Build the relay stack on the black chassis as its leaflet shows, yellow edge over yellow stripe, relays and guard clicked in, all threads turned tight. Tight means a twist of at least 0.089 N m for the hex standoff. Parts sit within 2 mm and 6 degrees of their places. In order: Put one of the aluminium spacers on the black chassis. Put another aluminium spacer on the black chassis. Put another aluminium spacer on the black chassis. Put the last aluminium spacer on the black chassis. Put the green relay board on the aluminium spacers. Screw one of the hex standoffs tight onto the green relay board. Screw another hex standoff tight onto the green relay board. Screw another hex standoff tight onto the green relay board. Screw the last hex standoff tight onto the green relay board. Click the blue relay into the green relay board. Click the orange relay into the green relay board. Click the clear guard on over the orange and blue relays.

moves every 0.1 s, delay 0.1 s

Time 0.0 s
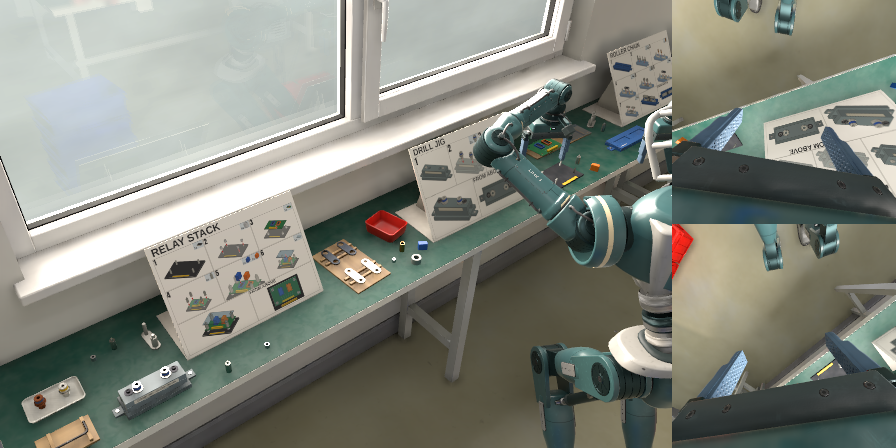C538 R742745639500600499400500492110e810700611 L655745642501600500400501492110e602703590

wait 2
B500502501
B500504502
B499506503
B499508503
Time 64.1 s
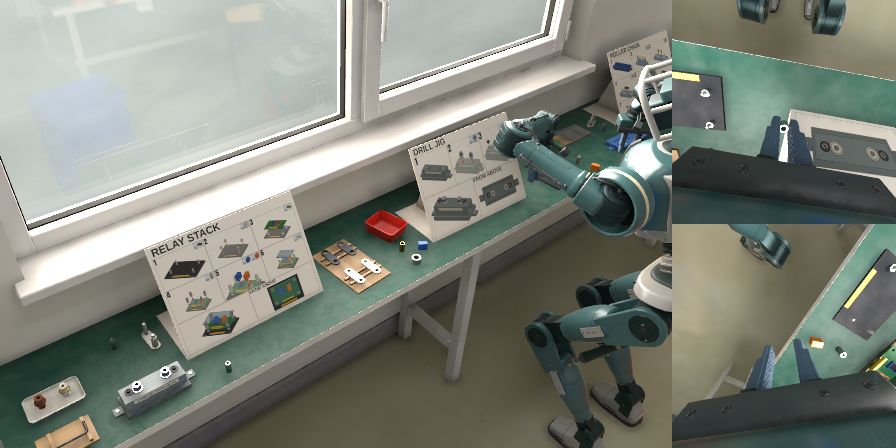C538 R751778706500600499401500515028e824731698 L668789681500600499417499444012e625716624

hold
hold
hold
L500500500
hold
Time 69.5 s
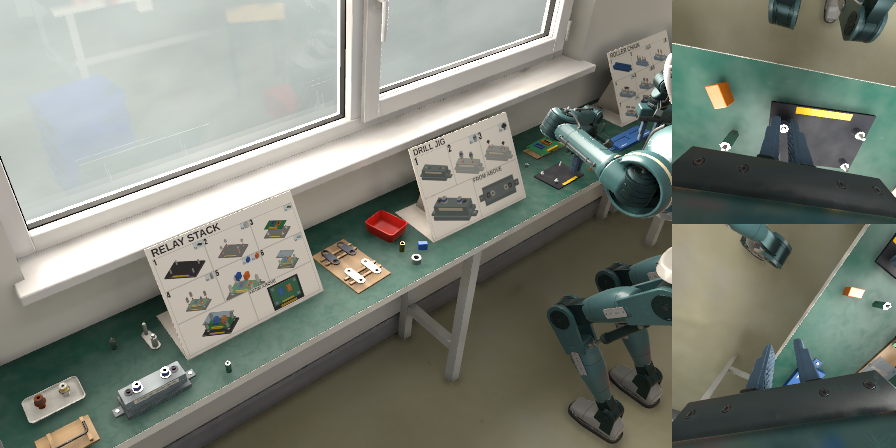C538 R775778726500600499401500515028e849731719 L715802715500600500418500443012e668726661

L500504500
hold
hold
hold
L500500500500500500516
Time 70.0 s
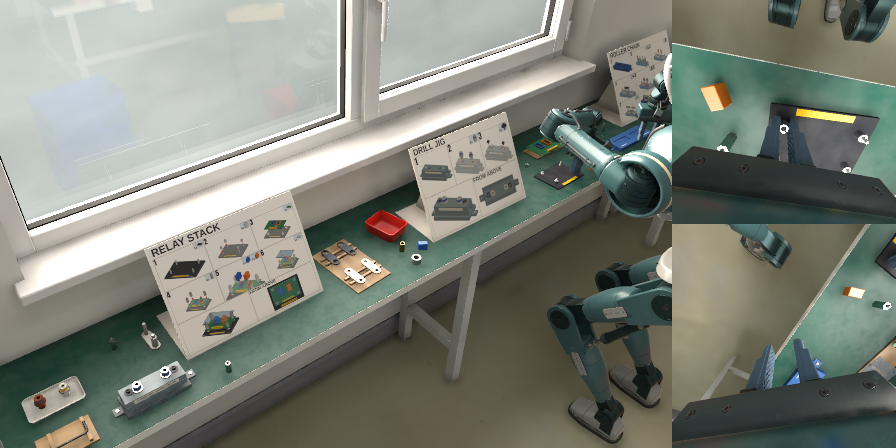C538 R775778726500600499401500515028e849731719 L715803715500600500418500443012e668727661

hold
hold
hold
L500498500
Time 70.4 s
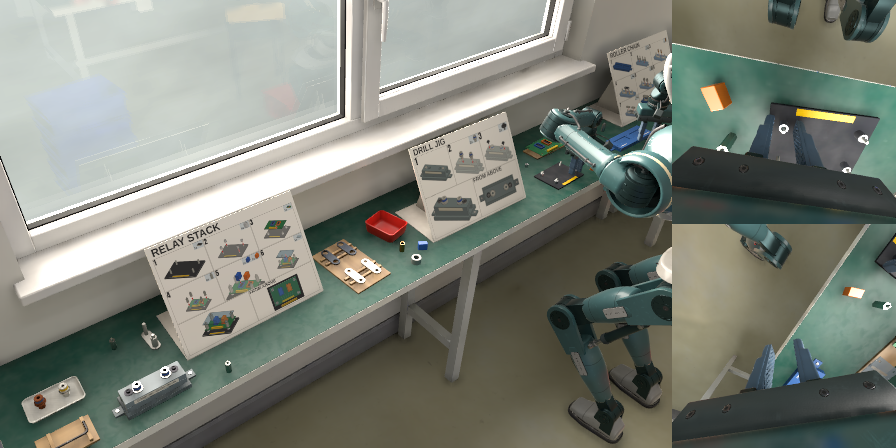C538 R775778726500600499401500515028e849731719 L715803715500600500418500443028e668727661

L500494500
L500486500
L500478500e499486497
R495501500 L494473493e492481492
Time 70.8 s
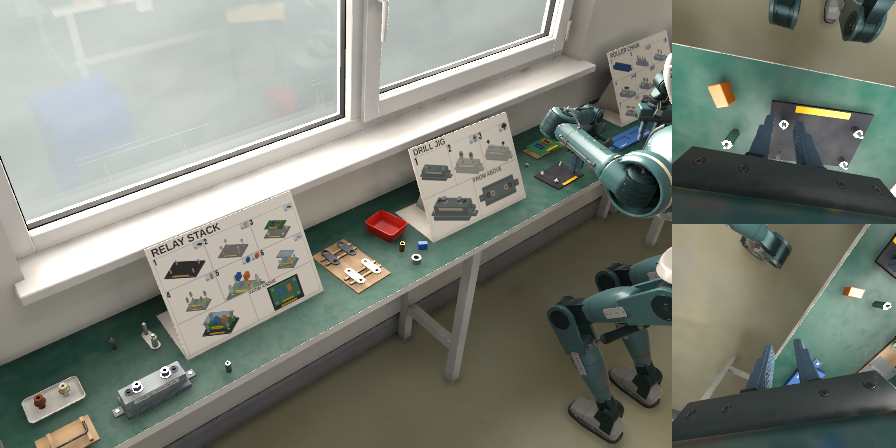C538 R775778726500600499401500515028e849731719 L715798715500600500418500443028e668723661

R487502500500498500500 L485472481e480477483
R474503501501496500500 L476476470
R459504502501494500500 L470484463
R449506502500493500500 L468490460
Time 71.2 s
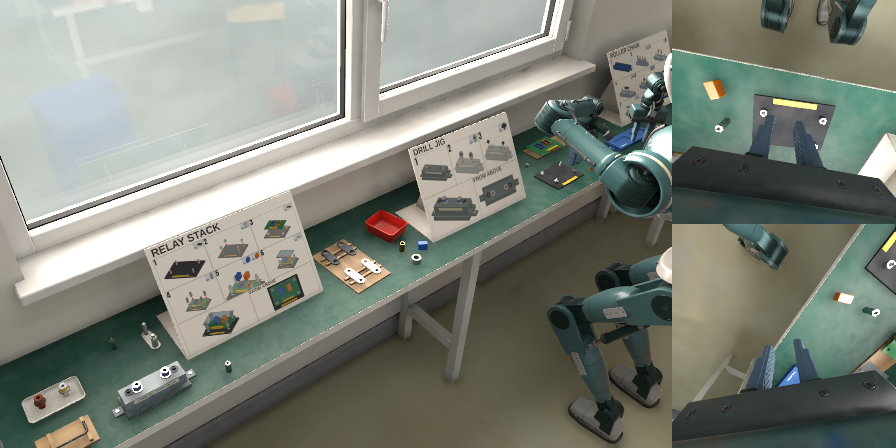C538 R765779726500600500400500509028e839727726 L707788703500600501417500443028e657715651

R445507501500493500500 L467493459
R444507501500492501500e443485523 L467494459e469491461
R443507502500492501500 L467495459
R444507502500492501500 L467495458
